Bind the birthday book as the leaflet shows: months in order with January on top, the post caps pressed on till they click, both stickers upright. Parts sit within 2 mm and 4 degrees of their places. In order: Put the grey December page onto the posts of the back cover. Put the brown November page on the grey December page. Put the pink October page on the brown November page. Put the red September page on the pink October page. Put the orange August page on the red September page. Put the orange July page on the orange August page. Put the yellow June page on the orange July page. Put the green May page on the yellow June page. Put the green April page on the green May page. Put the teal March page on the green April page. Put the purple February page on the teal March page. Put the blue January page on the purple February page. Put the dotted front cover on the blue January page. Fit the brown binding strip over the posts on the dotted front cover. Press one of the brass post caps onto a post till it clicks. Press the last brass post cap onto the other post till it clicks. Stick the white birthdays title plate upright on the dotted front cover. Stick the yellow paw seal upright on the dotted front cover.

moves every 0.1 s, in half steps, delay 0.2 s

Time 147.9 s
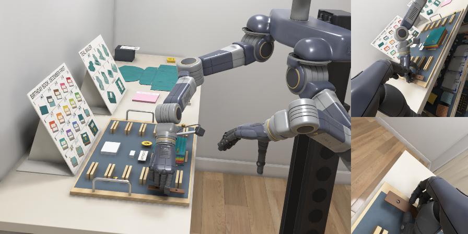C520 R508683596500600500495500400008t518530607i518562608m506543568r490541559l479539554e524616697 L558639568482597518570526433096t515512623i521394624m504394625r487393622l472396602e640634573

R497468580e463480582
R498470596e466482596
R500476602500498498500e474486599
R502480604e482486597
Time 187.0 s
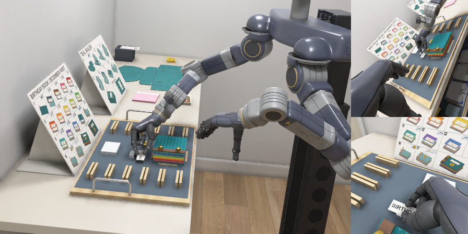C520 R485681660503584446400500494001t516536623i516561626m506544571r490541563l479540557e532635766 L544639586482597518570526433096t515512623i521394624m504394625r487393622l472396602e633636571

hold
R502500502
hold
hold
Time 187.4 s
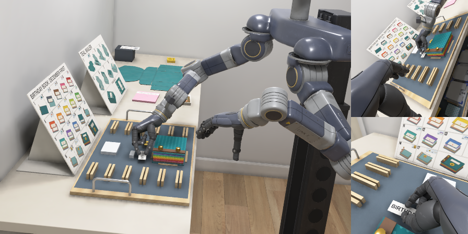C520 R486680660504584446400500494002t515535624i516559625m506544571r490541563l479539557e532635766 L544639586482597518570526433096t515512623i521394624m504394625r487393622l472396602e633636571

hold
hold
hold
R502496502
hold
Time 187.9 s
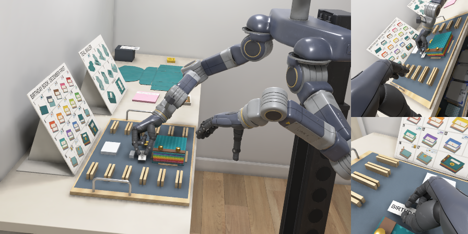C520 R486681660504584446400500494002t515535624i516559625m506544571r490541563l479539557e532635766 L544639586482597518570526433096t515512623i521394624m504394625r487393622l472396602e633636571

hold
hold
R500496500
R500494500e494492502
R502492502e494490502
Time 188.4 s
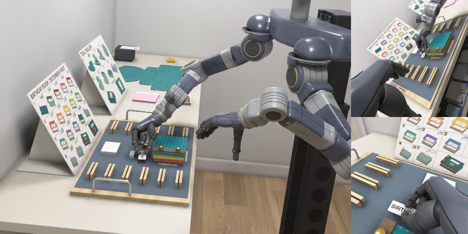C520 R486680660504584446400500494002t515535624i516559625m506544570r490541563l479539557e532635766 L544639586482597518570526433096t515512623i521394624m504394625r487393622l472396602e633636571

R502492502
hold
hold
R502498502
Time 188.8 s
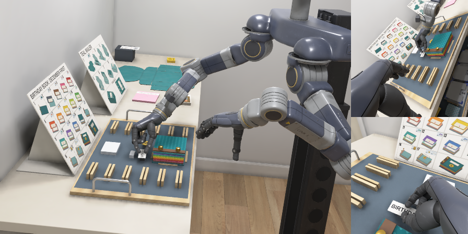C520 R486679660504584446400500494002t515535624i516559625m506544570r490541563l479539557e531633766 L544639586482597518570526433096t515512623i521394624m504394625r487393622l472396602e633636571

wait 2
R502490502
R504478502
R513460511500502500500
R523448521e499478520
R544444537502504500500e508478533
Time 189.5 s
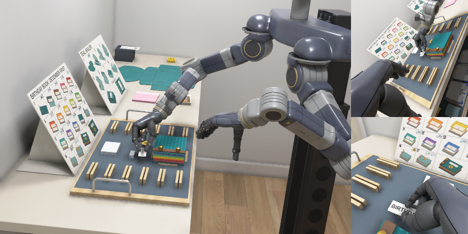C520 R486677660504584446400500494002t515535624i516559625m506544570r490541563l479539557e530632766 L544639586482597518570526433096t515512623i521394624m504394625r487393622l472396602e633636571

R563452550506506500500e518484537
R567482550506504500500e528498538
R560512544506504498500e532510532
R542528531506502498500
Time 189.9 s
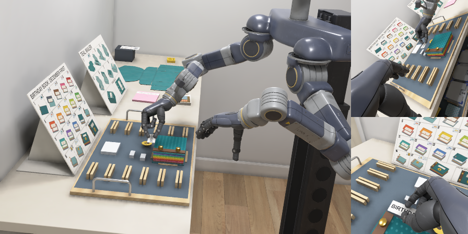C520 R495665668501585448400500497002t515535624i516559625m506544570r490541563l479539557e533629773 L544639586482597518570526433096t515512623i521394624m504394625r487393622l472396602e633636571

R525530515
R512520507502500500500
hold
hold
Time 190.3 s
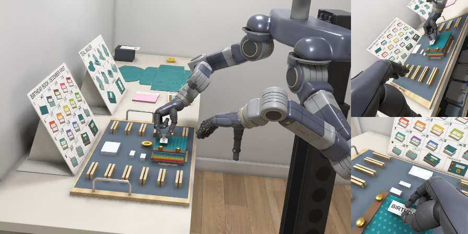C520 R505671675501587451400500499002t515535624i516559625m506544570r490541563l479539557e539632779 L544639586482597518570526433096t515512623i521394624m504394625r487393622l472396602e633636571

hold
R502502500
R500504498
hold
R502500500
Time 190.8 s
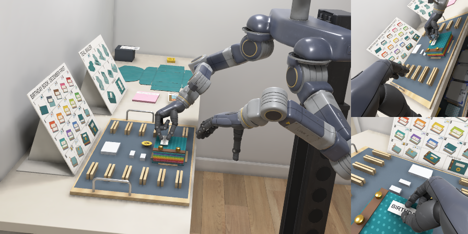C520 R505671675501587451400500499002t515535624i516559625m506544570r490541563l479539557e539632778 L544639586482597518570526433096t515512623i521394624m504394625r487393622l472396602e633636571

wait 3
R502500502
hold
R502502502
R502504502
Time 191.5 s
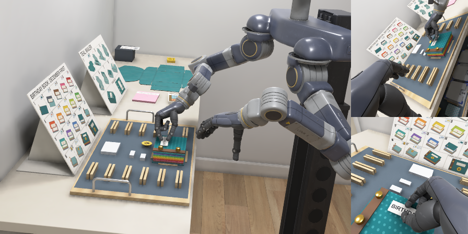C520 R505672674501587451400500499002t515535624i516559625m506544570r490541563l479539557e539632778 L544639586482597518570526433096t515512623i521394624m504394625r487393622l472396602e633636571

R502504502
R502504500
R502504500
hold
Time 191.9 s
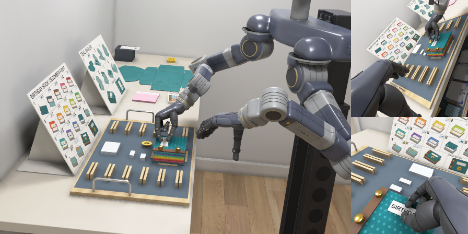C520 R505673674501587451400500499002t515535624i516559625m506544570r490541563l479539557e540633778 L544639586482597518570526433096t515512623i521394624m504394625r487393622l472396602e633636571

hold
Rt500499500i500501500
hold
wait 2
Rt500498500
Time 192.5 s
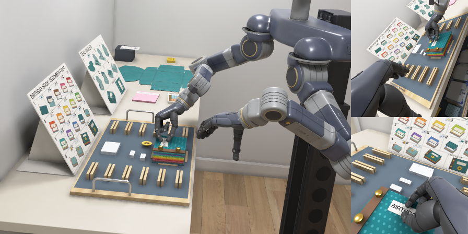C520 R505673674501587451400500499002t516535623i516559625m506544570r490541563l479539557e540633778 L544639586482597518570526433096t515512623i521394624m504394625r487393622l472396602e633636571

hold
Rt500497500
Rt500496501
R502500502500500498500
hold
Rt499497500
hold
Rt499496500i499506500
Rt499495500
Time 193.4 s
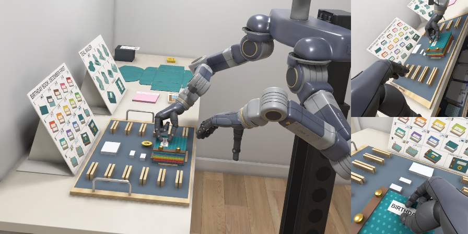C520 R505673674501587451400501499006t516531624i516559625m506544570r490541563l479539557e540633778 L544639586482597518570526433096t515512623i521394624m504394625r487393622l472396602e633636571

Ri499506500
R500498500t499497501i498507501
R502496500t500500501
R504490502500500494500t500503500i499502501
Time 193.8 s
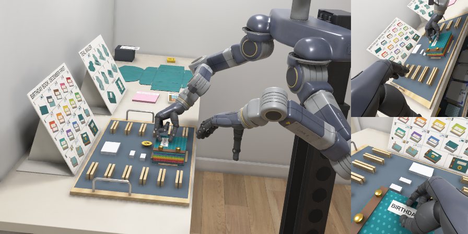C520 R505673674501587451400501499011t515527624i516564625m506544570r490541563l479539557e540633778 L544639586482597518570526433096t515512623i521394624m504394625r487393622l472396602e633636571

R506484502501500488500i500496501
R514484503499500482500i502495500e484476499
R522488503499500480500t500499500i503497499
R516492503501500486500i503501499
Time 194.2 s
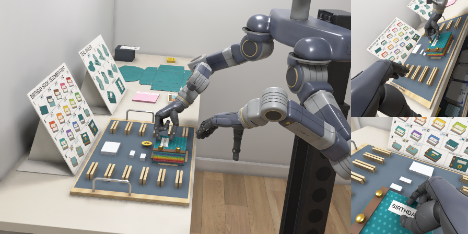C520 R505671674505587452400506499012t515529624i515567626m507544570r490541563l479539557e538631778 L544639586482597518570526433096t515512623i521394624m504394625r487393622l472396602e633636571

Ri503501500
Ri503500500
hold
Ri502500500
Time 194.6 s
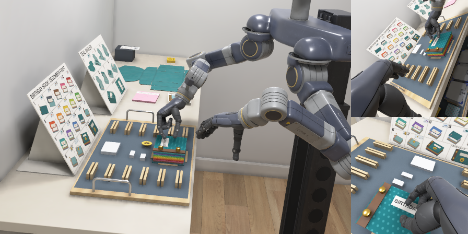C520 R508669675514587452401516499012t515528624i519565626m506544570r490541563l479539557e536628778 L544639586482597518570526433096t515512623i521394624m504394625r487393622l472396602e633636571

hold
R504504502
R508514506
R508516506
R504512504
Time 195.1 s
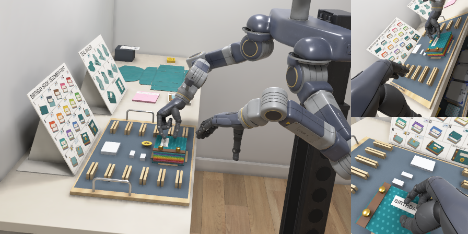C520 R509670675514587452401516499012t515528624i521565626m506544570r490541563l479539557e537629778 L544639586482597518570526433096t515512623i521394624m504394625r487393622l472396602e633636571

R502508502
hold
R502494502i499501500
R502478502
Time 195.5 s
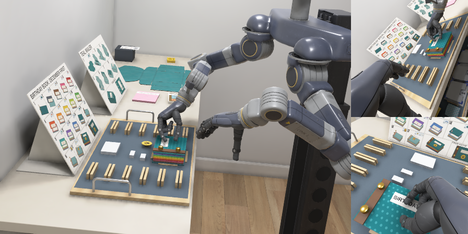C520 R509672675514586452401515499011t515528624i521564625m506544570r490541563l479539557e538630779 L544639586482597518570526433096t515512623i521394624m504394625r487393622l472396602e633636571

R500474502
R502486502
hold
hold
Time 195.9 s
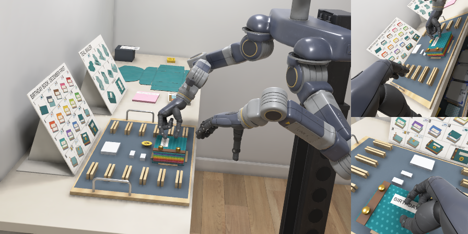C520 R509669676514587452401516499012t515528624i520565625m506544570r490541563l479539557e537629779 L544639586482597518570526433096t515512623i521394624m504394625r487393622l472396602e633636571

hold
R486490507498486498500t500497500i496504500m500500504r500500502l500500502e497472516
R469484514498472498500e496448528
R451490519496468500500i496503500
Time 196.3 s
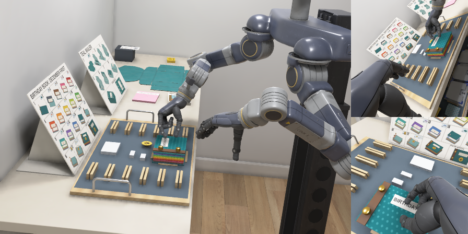C520 R508668676517586452402517495013t515527624i520566625m506544571r490541563l479539557e537626780 L544639586482597518570526433096t515512623i521394624m504394625r487393622l472396602e633636571

R441500523494468500500r500500502l500500501
R438502526494470504500
R440500527491472510500i499500500
R454502525489472511500
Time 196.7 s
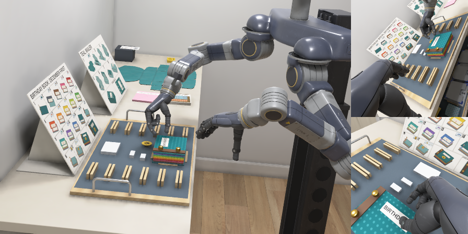C520 R498667680527585455405516474016t515525624i516569625m506544574r491541566l479539559e537619784 L544639586482597518570526433096t515512623i521394624m504394625r487393622l472396602e633636571

R468510526489472513500
R481530523489474513500
R491546518491478512500
R498546508496484508500e513538491
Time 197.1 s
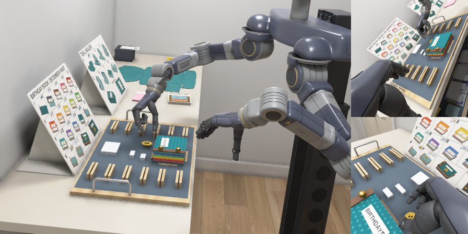C520 R489669685529584454412506453017t515525624i515569625m506544574r491541566l478539559e539618787 L544639586482597518570526433096t515512623i521394624m504394625r487393622l472396602e633636571

R500538504498490504500e506524492
R502522502
hold
hold
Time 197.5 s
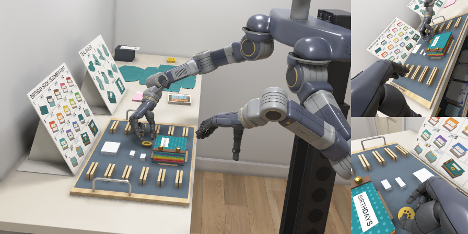C520 R488679687531584455417500444017t515525624i515569625m506544574r491541566l478539559e543628785 L544639586482597518570526433096t515512623i521394624m504394625r487393622l472396602e633636571

hold
R502504502
R502510504
hold
hold
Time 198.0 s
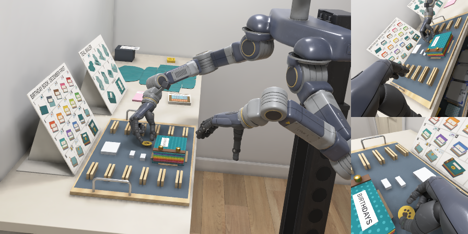C520 R488679687531584455417500444017t515525624i515569625m506544574r491541566l478539559e543628785 L544639586482597518570526433096t515512623i521394624m504394625r487393622l472396602e633636571

hold
R504500498t500504500i500495500
hold
Ri500495500
R502500500t500503500i500494500
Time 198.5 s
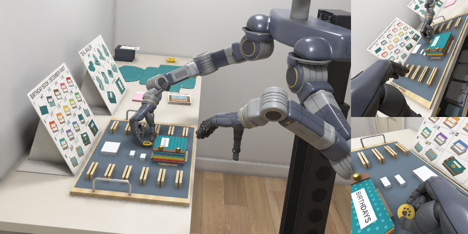C520 R488681687531584455417500444014t515527624i515567626m506544574r491541566l478539559e544629785 L544639586482597518570526433096t515512623i521394624m504394625r487393622l472396602e633636571

Rt500503500
Rt500499500i500498499
Rt500502499i500497498m500500499r500500499
Rm500500497r500500498l501500499
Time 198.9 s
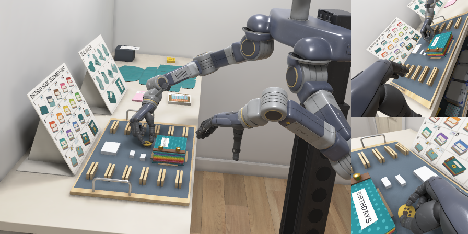C520 R488680687530584455417500444010t515528624i515563626m506544574r491541566l478539559e544629785 L544639586482597518570526433096t515512623i521394624m504394625r487393622l472396602e633636571

Rr499500497l501500498
hold
Rm500500498
Rr500500499l500500499
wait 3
R502498502
R502494502
R502488502
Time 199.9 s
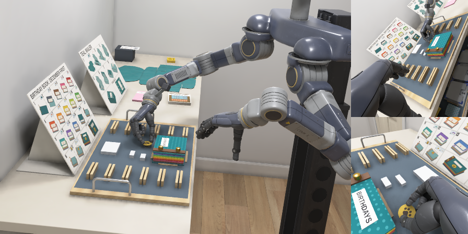C520 R488681687531584455417500444011t515528624i515564625m507544570r490540563l479539557e544629785 L544639586482597518570526433096t515512623i521394624m504394625r487393622l472396602e633636571

R502480500
R502468500
R504458496502500502500
R521448483504502504500e485460509
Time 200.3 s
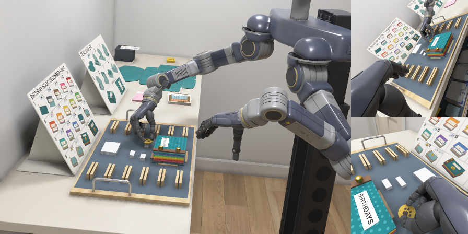C520 R488676687531584455417500444011t515528624i515563625m507544570r490540563l479539557e543627786 L544639586482597518570526433096t515512623i521394624m504394625r487393622l472396602e633636571

R544446469504502504500e481450509
R570470460506500504500
R591500459508498504500
R590504463506498502500
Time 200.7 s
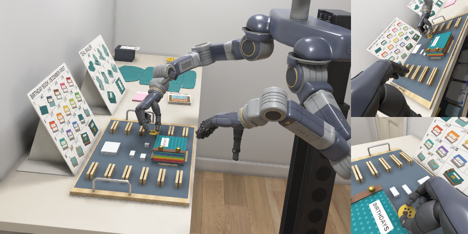C520 R497667681528586458417500445011t515528624i515563625m507544570r490540563l479539557e540618788 L544639586482597518570526433096t515512623i521394624m504394625r487393622l472396602e633636571

R578496468506500502500
R556502475506500502500
R535512484504500502500
R516510493502500502500
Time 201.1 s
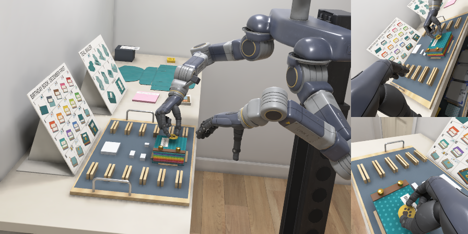C520 R513668675526589462417500444011t515528624i515563625m507544570r490540563l479539557e540620786 L544639586482597518570526433096t515512623i521394624m504394625r487393622l472396602e633636571

hold
hold
R502508500498498500500
R500514500
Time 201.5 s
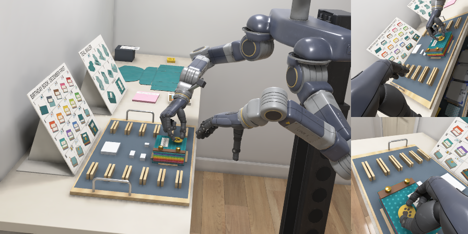C520 R515669673525590463417500444011t515528624i515563625m507544570r490540563l479539557e540623785 L544639586482597518570526433096t515512623i521394624m504394625r487393622l472396602e633636571

R500510500
hold
hold
hold
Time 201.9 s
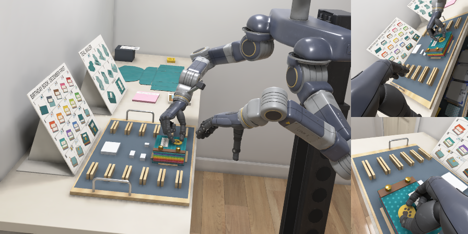C520 R515672673525589462417500444011t515528624i515563625m507544570r490540563l479539557e540624784 L544639586482597518570526433096t515512623i521394624m504394625r487393622l472396602e633636571

R502500502
hold
R502502502498500500500
R502504502
R502506502
R502506500
hold
